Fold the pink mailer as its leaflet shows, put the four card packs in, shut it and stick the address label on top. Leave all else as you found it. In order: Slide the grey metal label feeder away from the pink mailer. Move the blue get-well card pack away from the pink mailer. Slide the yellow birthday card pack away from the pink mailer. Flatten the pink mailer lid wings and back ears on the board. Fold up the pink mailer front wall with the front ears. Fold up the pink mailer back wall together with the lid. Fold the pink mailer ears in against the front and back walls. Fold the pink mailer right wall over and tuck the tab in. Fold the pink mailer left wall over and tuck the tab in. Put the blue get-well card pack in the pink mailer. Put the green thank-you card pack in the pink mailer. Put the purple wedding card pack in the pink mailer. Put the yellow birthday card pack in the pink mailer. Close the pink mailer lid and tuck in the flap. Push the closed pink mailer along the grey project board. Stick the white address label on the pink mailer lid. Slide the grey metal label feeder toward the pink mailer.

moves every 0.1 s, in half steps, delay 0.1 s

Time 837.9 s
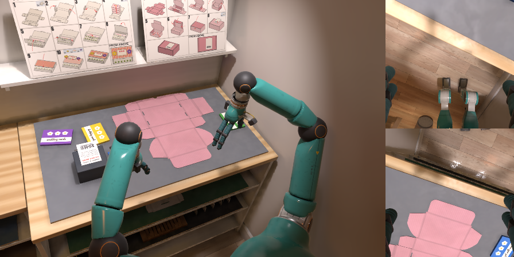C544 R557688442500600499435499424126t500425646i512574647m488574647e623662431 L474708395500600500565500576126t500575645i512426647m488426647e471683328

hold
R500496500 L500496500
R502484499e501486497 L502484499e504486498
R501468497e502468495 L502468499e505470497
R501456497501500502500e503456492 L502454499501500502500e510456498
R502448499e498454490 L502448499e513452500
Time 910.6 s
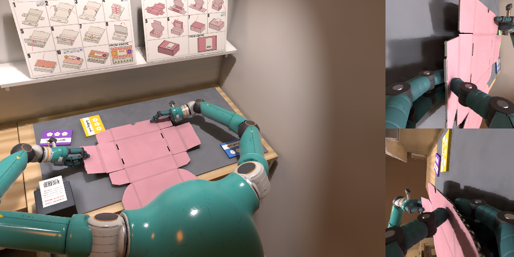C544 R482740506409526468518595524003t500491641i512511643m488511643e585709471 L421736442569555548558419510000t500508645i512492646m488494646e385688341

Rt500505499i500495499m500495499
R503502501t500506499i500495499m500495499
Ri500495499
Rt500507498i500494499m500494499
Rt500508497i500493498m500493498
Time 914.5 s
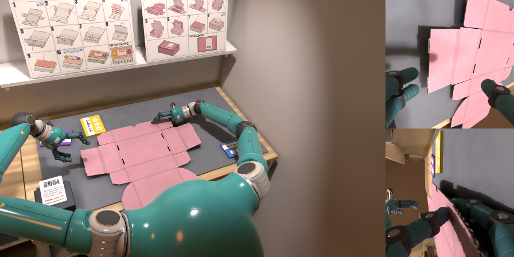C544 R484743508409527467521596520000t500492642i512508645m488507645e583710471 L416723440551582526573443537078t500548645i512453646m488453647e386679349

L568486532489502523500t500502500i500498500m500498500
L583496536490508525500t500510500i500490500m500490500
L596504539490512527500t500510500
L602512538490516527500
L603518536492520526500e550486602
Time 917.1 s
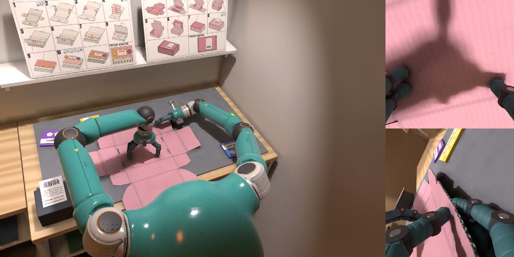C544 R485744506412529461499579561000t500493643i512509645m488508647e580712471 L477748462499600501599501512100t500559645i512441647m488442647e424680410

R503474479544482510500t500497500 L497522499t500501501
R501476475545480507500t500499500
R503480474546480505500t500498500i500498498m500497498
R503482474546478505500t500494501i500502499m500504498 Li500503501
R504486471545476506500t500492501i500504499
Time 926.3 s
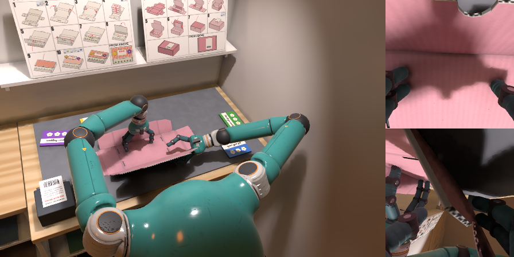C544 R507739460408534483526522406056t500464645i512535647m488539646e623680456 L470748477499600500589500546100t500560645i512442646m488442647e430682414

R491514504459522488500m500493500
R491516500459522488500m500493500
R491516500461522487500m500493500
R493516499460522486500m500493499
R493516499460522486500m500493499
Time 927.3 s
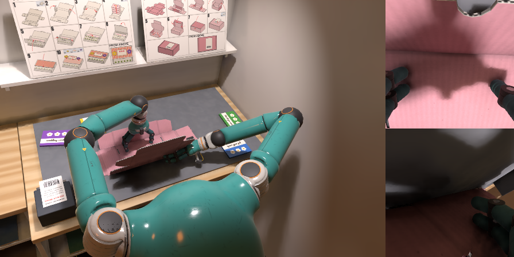C544 R504745461412545486488450414050t500467645i512533646m488536646e616677460 L470748477500600500589500546100t500559646i512442646m488442646e430683414

R496504520456494486500t500527490i500478494m500473493
R496500520456496481500t500520493i500482495m500474494e449472519
R495498518458496476500t500511497i500493499m500482496e455482517
R497498517460496470500t500503499i500503501m500495499e452482516
R494498516463498469500t500500499i500507502m500502500e448484516
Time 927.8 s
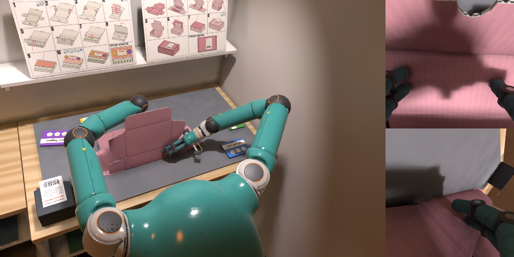C544 R502745465421550463482424437018t500484642i512511641m488526646e602668466 L470748477499600500589500546100t500559646i512442647m488442647e430682414

R491500518464500466500t500499499i500507501m500503500e450490515
R490500520466504465500t500502499i500503501m500500501e450498515
R487502519466506465500t500495503i500506504m500500501e458506513
R484502518467510467500t500500501i500501502m500496500e460516514 Lt500497500
R491502509486506484500t500501500i500499500m500498500e489510505
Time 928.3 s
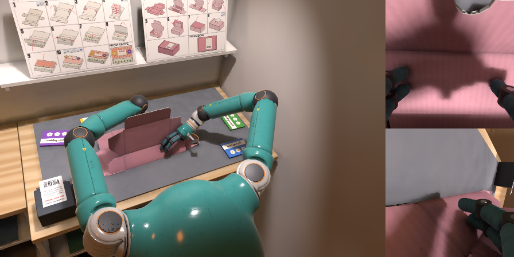C544 R501745468437556447459417462028t500479644i512519645m488529646e590666469 L469748477499600500589500546100t500559646i512441647m488442647e430682414

R498498492514496511500t500502498i500496497m500500499 Lm500504501
R505496482532494529500t500501499i500499498m500501500 L502518495i500503500
R509498481535498537500t500503499i500499499m500500499
R510502480538502538500t500501499i500502500m500502500
R509504478539504535500t500499499i500503500m500504500
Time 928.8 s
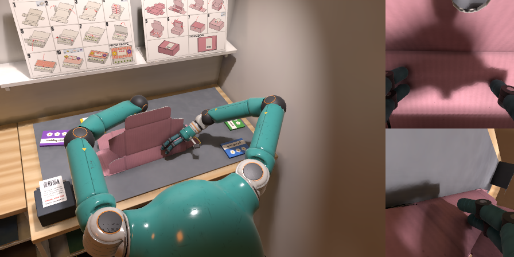C544 R502744466426553458475420445028t500479643i512517643m488530646e599670468 L469749477499600500589501545100t500559645i512442647m488442647e430682414

R508504483529504524500
Rt500499500m500503500 Lt500498501
Rt500499500 Lm500504501
hold
R501504497498500501500t500499500i500502500m500502500
R500504491512502507500t500497500i500503500m500503500
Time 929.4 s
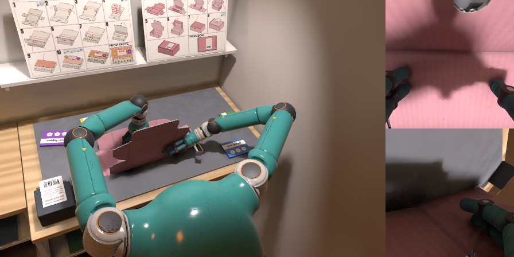C544 R503744464418548468484428432033t500477643i512520643m488534646e609675464 L470748477500600500589500545099t500559645i512442646m488442647e430682414

R501502484533504518500t500498500i500502500
R501502479544506519500t500489501i500510502m500507500 Lm500503501
R500500480547508515500t500486502i500511502m500508500
R523488492535508508500t500485503i500511503m500506501
R559470508t500494502i500507502m500499501
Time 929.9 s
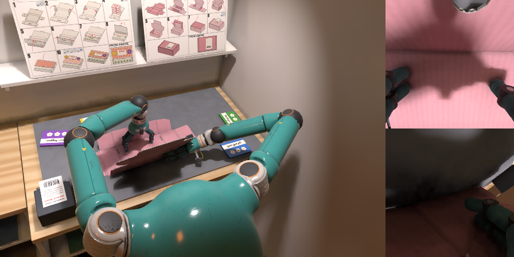C544 R503745461412545485488450414049t500468644i512528645m488540646e618680459 L470748477500600500589500545099t500559646i512442646m488442647e430683414

R580458515t500498501m500494500 Li500502501
R585456517t500503500m500493500 Lt500499501
R584458518i500501500m500494500
R582458519i500498500m500497500
R561468527514486502500t500509500i500495500m500491500 L500506491t500499500
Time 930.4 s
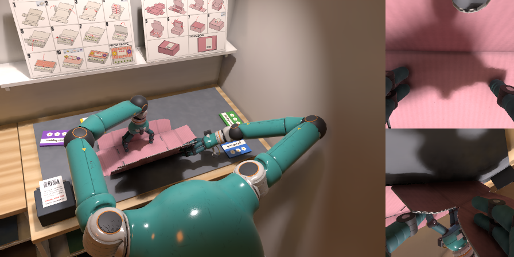C544 R523734464411545491487455411056t500462645i512534646m488537646e633670443 L470748477500600500589500545099t500559646i512442647m488442647e430682414

R530484535537470507500t500511500m500489500 L500488482
R508494540549460510500t500505500i500495500m500495500 L502484466i500501500
R504494540552456511500t500505500i500495500m500495500 L501492451t500501500i500499500m500499500
R505494539553456510500t500501500i500499500m500499500 L500512458i500498499m500498499
R505494539554458512500t500508498i500496499m500494499 L500526482
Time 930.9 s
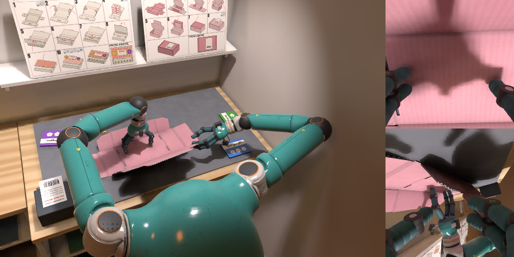C544 R532729473412543481514486402041t500471646i512529647m488528647e634669441 L470747470500600500589500545096t500558646i512444647m488445647e425680411

R505494539552458511500t500501500i500499500m500499500 L501526497t500501499m500498499
R505494539552458511500t500504499i500496499m500497499e471506533
R504494540552458511500t500498501i500499501m500500501
R502494541552458513500
R504496536552458513500 Li500501501m500500501
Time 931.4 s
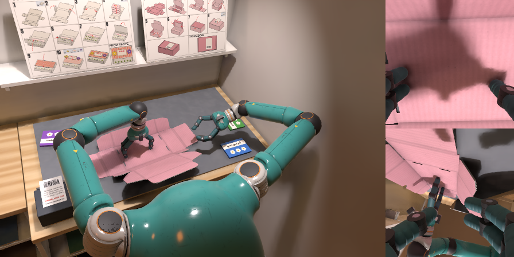C544 R533727483417546469549536421033t500475645i512525646m488525646e627671449 L470749468500600500589500545099t500558645i512441646m488442646e423681410

R505496533552458513500t500501500i500498500m500498500
R505496529552460513500t500505500i500494500m500494500 Lt500502500
R505496524553460515500
R505498520552460517500t500505500i500494500m500494500 L499516498499498498500t500502501
R506500513551460520500t500504499i500496499m500496499
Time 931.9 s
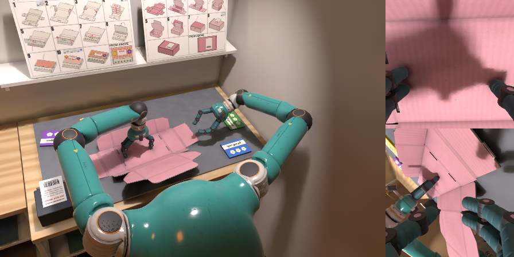C544 R535726491424553463564571471027t500477645i512522647m488521647e622674455 L470749468499600500589500545099t500558645i512442647m488442646e423681410

R506502508552460522500t500501500i500498500m500498500
R505502502553462524500t500501500i500499500e498494501 Lt500502500
R505506497551462524500
R506506493551462524500
R506508489549462525500
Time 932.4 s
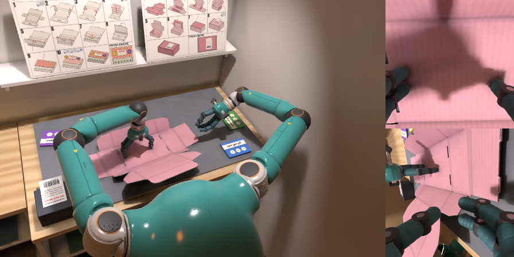C544 R537726492426556463546583531021t500480645i512518647m488518647e621674455 L470748468500600500589500545100t500559646i512442647m488442647e423681410

R506506484549460525500t500501500i500498500m500497500 Li500502501
R504508480551460524500t500505500i500495500m500494500
R502508477551462524500i500495500
R501508473549462525500i500495499m500494499
R498508468549460525500t500505500i500495499
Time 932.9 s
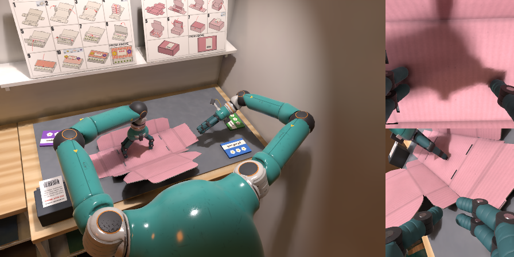C544 R538728487426556463509563577013t500484645i512515647m488514647e625674452 L470748468500600500589500546100t500559646i512442647m488442647e423681410

R498510463550460527500t500504499m500496499
R497510461549460525500t500501500i500500501m500499500
R497508470538470520500t500503499i500498500m500497499 L499518498i500502500
R499504483523484511500t500511496i500492497m500492497e511508490
R498502490512490507500t500500501i500499500m500499500e512518492
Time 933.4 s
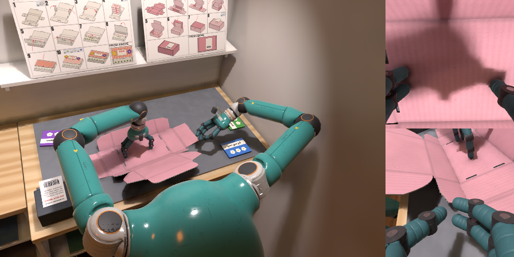C544 R538730478426556462469522593006t500488645i512512647m488510646e629673448 L470748468500600500589500546100t500559646i512442647m488442647e423681410

R498504492509492505500t500498501m500502501e511526495
R499502494509492505500i500503502e513532494 Lt500501499
R499504494509494505500e515536491
R499502494509494505500e514536491
R499500494509492505500e512532492 Lt500501500
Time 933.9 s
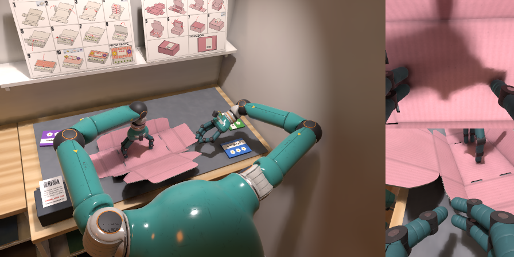C544 R537731475426556462461510592004t500489645i512510647m488509646e632680446 L470749468499600500589500546100t500559645i512442646m488442646e423681410

R499500494510492506500e510530493
R499502494510494506500e509532496 Li500502501
R500502496508496503500
Lt500501501
hold
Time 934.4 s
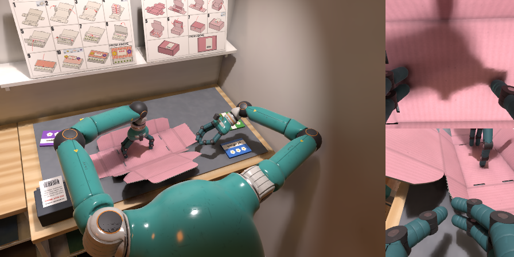C544 R538731473426556463455501589004t500489645i512510647m488509646e635688444 L470749468499600500589501546100t500559645i512442646m488442646e424681410

hold
hold
R499502503
R498502501501498502500t500503500i500496499m500497500e502514499
R496504495512496507500t500504500i500494500m500495500e507540492 L499522498t500501500
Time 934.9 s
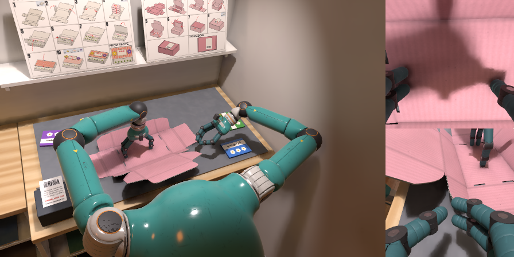C544 R537731473426556463455500589004t500489645i512510647m488509646e635687444 L470748468500600500589500546100t500559646i512442647m488442647e423681410

R493506490524494513500e517568479 L499526498
R492508488527492516500t500504500m500496500e516590473 L499528498
R490512489530492517500t500504498i500497498m500497498e505602473 Li500503501
R483524488527492516500t500511495i500492496m500492496e494612472
R474538488524494513500t500518491i500486493m500486493e478622473
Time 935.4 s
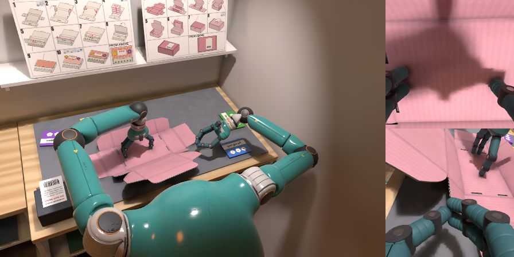C544 R535733470421554470451474583000t500494645i512504646m488504646e637706439 L470749468500600500589500546100t500559646i512441647m488442646e423681410

R465550486515496508500t500513494i500490496m500490496e465612481
R456556486t500505498i500495498m500495499e463582491
R452548487t500499500i500499500m500500501e468548502
R454534491t500499500i500499500
R465510510497500499500i500501501 Lm500501501
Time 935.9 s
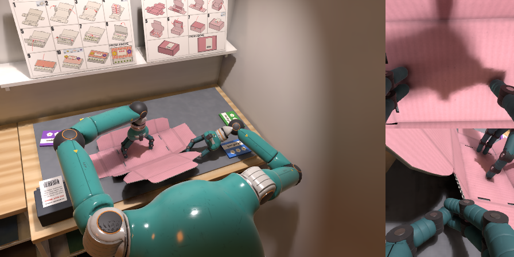C544 R526744466419552473451463579000t500494645i512500645m488502646e630731435 L470749468500600501589500546100t500558646i512441647m488441646e423681410

R466496531493500494500i500503501m500501500 Lt500503499i500505500
R458482542486500489500 Lt500499500i500504501
R448480535479498483500i500504501 Lt500494501i500507501m500507501
R440482519474498481500t500502499 Lt500490502i500509502m500511502
R437476507474500483500 Lt500489502i500510502
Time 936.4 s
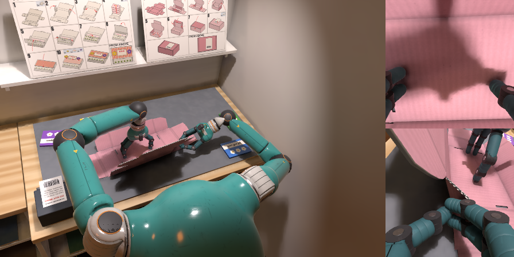C544 R516740473422554468449475582000t500494644i512502645m488503646e621729446 L470749468500600501589500546102t500558645i512439646m488438646e423682410

R441480492478500486500 Lt500489501
R443490478484500490500 Lm500512502
R451506466491500495500 Lt500489501i500511502
R464512462t500503499i500498500m500497499
R499492483t500510495i500493497m500492496
